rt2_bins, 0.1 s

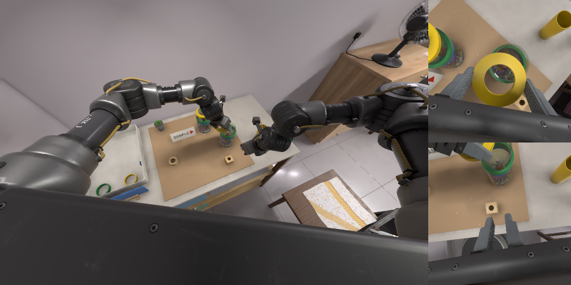R 468 -96 1033, 38 25 -89, 55 -83 0, 20. L 605 23 1004, 37 -21 -90, -51 -86 0, 85. Base. Head 7 57. Camera 120 7 1587, 54 7 -84, 12 -99 0

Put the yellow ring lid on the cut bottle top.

0 128 128 128 128 128 128 209 128 128 128 128 128 128 71 128 128 128 128 128
